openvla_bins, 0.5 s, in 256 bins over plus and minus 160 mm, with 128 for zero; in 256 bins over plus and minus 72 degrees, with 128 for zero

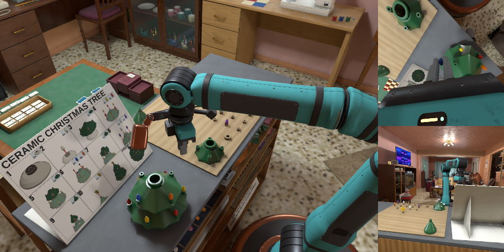R -20 68 877, 1 73 68, 32 64 -70, 11. Camera 812, -1 -74 -67

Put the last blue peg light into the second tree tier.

110 160 118 128 126 126 20
